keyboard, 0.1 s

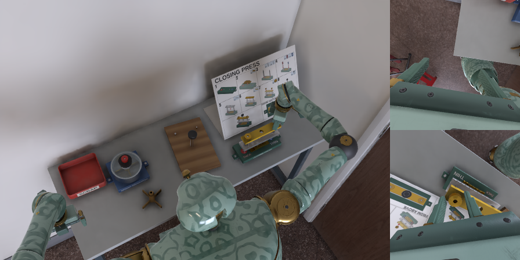R 386 1416 929, -1 100 1, -31 0 -95, 40. L -380 1328 436, 0 100 0, 91 0 42, 110. Base. Camera 1559, 3 85 53, 100 -3 0

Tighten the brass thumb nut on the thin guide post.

R> q12
